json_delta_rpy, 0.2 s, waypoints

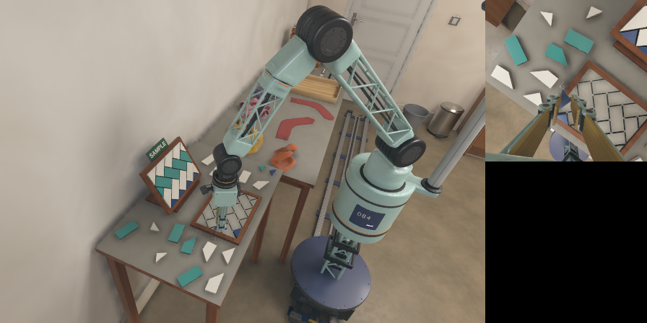R 490 -566 85, 1 -1 -100, -87 -49 -1, 27. Base. Camera 1214 -274 1084, -73 -23 -65, -38 92 10

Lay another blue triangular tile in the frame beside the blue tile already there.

{"arm": {"position": {"x": -33.3, "y": 19.8, "z": -2.4}, "rotation": {"roll": 0.7, "pitch": 0.7, "yaw": 20.0}, "grip": 0.12}, "base": {"forward": -0.1, "left": 0.0, "turn_left": 0.0}}
